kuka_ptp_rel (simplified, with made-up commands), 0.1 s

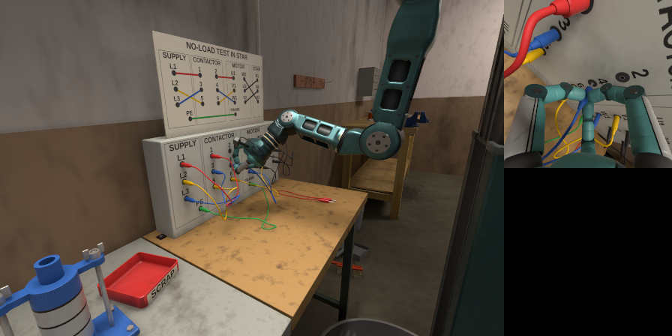R joints 3 0 105 36 -72 43, 561 36 165, 85 -5 -52, 19 -90 40, 7, tips 0 -14 136, 7 4 135, -12 7 136. Torso joints 743. Base. Camera 47 667 381, 56 -79 -27, -82 -57 -4

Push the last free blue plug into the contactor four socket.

PTP_REL {A1 -0.10, A2 0.07, A3 -0.31, A4 0.00, A5 0.26, A6 -0.08}
GRIP(0.0)
SET_index({index_x -1.0, index_y 0.0, index_z 0.0})
SET_middle({middle_x 1.0, middle_y 0.0, middle_z -1.0})
